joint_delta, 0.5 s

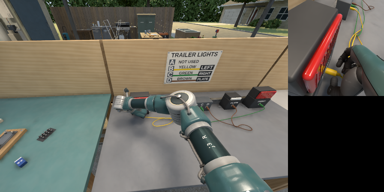R joints 87 3 -113 62 -116 93 -16, 665 -26 41, 40 -1 -92, -4 -100 -1, 13, tips 17 27 106, 18 67 108, 6 44 73, -10 41 62, -22 39 57. Torso joints 676. Base. Camera 142 -8 592, 79 -6 -60, -8 -100 0

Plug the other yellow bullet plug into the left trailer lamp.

R570564537732546626665522t497484507i498516507m501500501r500500503l501500502 B500500500
